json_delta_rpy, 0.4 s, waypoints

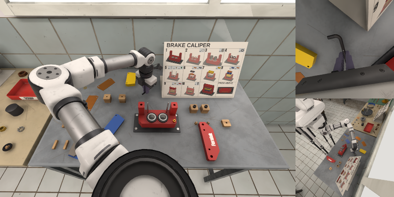R 744 -20 42, 0 0 -100, -72 -69 0, 8. Base. Head -3 52. Camera 245 -4 605, 62 -3 -79, -5 -100 0

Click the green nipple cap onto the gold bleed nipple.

{"arm": {"position": {"x": 3.6, "y": -0.6, "z": 2.3}, "rotation": {"roll": -0.5, "pitch": -0.1, "yaw": -40.8}, "grip": 0.00}, "base": {"forward": 0.0, "left": -0.3, "turn_left": 0.0}}
